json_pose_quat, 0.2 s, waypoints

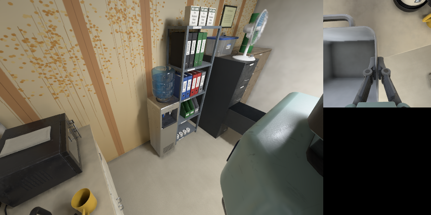R 279 -185 1084, 36 -9 -93, -25 -97 0, 3. Base. Head -125 35. Camera 149 -72 1762, -47 -67 -57, -82 57 0
{"arm": {"position": [0.279, -0.185, 1.084], "rotation": [0.022, 0.973, -0.126, 0.190], "gripper": 0.003}, "base": [0.000, 0.000, 0.000], "head": [-2.183, 0.610]}

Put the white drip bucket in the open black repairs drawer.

{"arm": {"position": [0.279, -0.185, 1.085], "rotation": [0.018, 0.973, -0.127, 0.191], "gripper": 0.000}, "base": [-0.007, -0.003, -0.007]}
